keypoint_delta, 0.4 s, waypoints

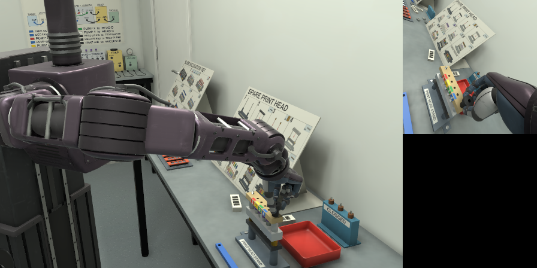R 140 405 713, -4 100 6, 64 -2 77, 12, tips 7 26 104, 21 50 105, 1 51 105, -9 34 48, -18 34 44. Base. Camera 559, -1 33 95, 100 3 0

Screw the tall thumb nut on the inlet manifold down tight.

R498500498510499519504499490t510533485i496484492m504483491r500501499l500500500 B500500499
